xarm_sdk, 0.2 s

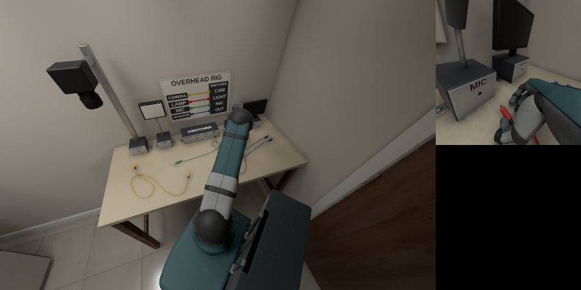R 259 -675 862, 50 -21 -84, -37 -93 1, 20, tips 17 22 106, 17 71 107, 6 43 74. Base. Head -59 47. Camera -19 106 1629, 36 -59 -73, -86 -52 0
arm.set_servo_cartesian([259.4, -675.2, 861.9, 179.5, -33.0, -21.7])
arm.set_gripper_position(179)
arm.move_thumb(16.5, 22.0, 106.3)
arm.move_index(16.7, 71.4, 107.4)
arm.move_middle(6.0, 43.1, 73.6)
base.move(0.0, 0.0, 0.0)
head.move(-58.8, 46.6)

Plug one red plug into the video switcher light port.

arm.set_servo_cartesian([263.1, -673.8, 856.9, 180.3, -33.1, -22.2])
arm.set_gripper_position(141)
arm.move_thumb(17.5, 27.0, 106.3)
arm.move_index(17.7, 66.4, 107.4)
arm.move_middle(6.1, 43.8, 74.2)
base.move(0.1, 0.0, 0.0)
